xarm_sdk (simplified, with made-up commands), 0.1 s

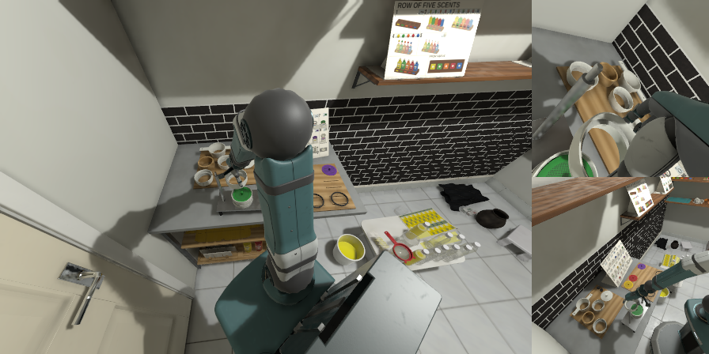R 505 -114 989, -3 -5 -100, 98 -20 -2, 67, tips 15 -9 124, 15 101 125, 6 45 63. Base. Head -39 49. Camera 0 123 1598, 51 -42 -75, -63 -77 0
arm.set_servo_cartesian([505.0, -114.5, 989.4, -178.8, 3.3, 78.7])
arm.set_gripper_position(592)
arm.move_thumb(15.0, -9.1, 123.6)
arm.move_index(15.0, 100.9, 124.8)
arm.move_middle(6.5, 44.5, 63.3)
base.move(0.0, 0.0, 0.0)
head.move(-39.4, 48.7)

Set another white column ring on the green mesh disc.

arm.set_servo_cartesian([471.5, -110.0, 987.3, -179.9, 3.3, 78.1])
arm.set_gripper_position(458)
arm.move_thumb(15.4, 7.5, 126.5)
arm.move_index(15.7, 84.0, 127.1)
arm.move_middle(6.5, 44.6, 63.3)
base.move(-0.1, 0.0, 0.0)
